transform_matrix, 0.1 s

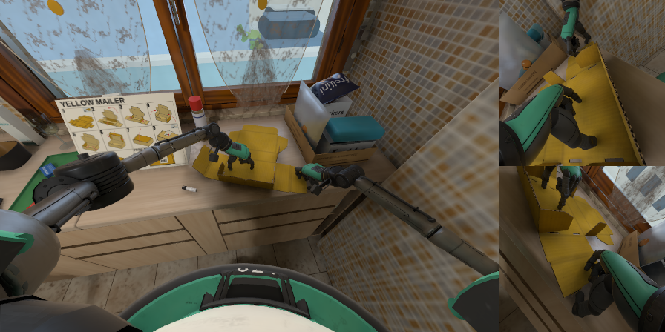R 471 -198 -2, 7 3 -100, 84 53 8, 28, tips 13 17 106, 16 77 107, 6 43 74, -10 40 66, -21 39 59. L 527 64 16, 2 -1 -100, -12 99 -1, 53, tips 15 1 124, 15 -90 125, 6 -43 73, -10 -41 65, -21 -40 59. Base. Head 3 50. Camera 72 4 578, 64 4 -77, 6 -100 0
right matrix: -0.533 0.843 0.071 0.471 0.846 0.532 0.031 -0.198 -0.011 0.077 -0.997 -0.002; gripper: 0.028; thumb: 0.013 0.017 0.106; index: 0.016 0.077 0.107; middle: 0.006 0.043 0.074; ring: -0.010 0.040 0.066; little: -0.021 0.039 0.059
left matrix: -0.992 -0.122 0.020 0.527 -0.122 0.992 -0.010 0.064 -0.019 -0.012 -1.000 0.016; gripper: 0.053; thumb: 0.015 0.001 0.124; index: 0.015 -0.090 0.125; middle: 0.006 -0.043 0.073; ring: -0.010 -0.041 0.065; little: -0.021 -0.040 0.059
base: 0.000 0.000 0.000
head: 0.059 0.876

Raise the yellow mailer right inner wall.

right matrix: -0.530 0.845 0.072 0.474 0.848 0.524 0.081 -0.192 0.030 0.104 -0.994 0.011; thumb: 0.018 0.016 0.106; index: 0.016 0.077 0.108; ring: -0.010 0.041 0.066; little: -0.022 0.040 0.059
left matrix: -0.993 -0.121 0.010 0.526 -0.121 0.993 -0.007 0.068 -0.010 -0.008 -1.000 -0.005; gripper: 0.050; thumb: 0.015 -0.002 0.124; index: 0.015 -0.090 0.126; middle: 0.006 -0.043 0.072; ring: -0.010 -0.041 0.064
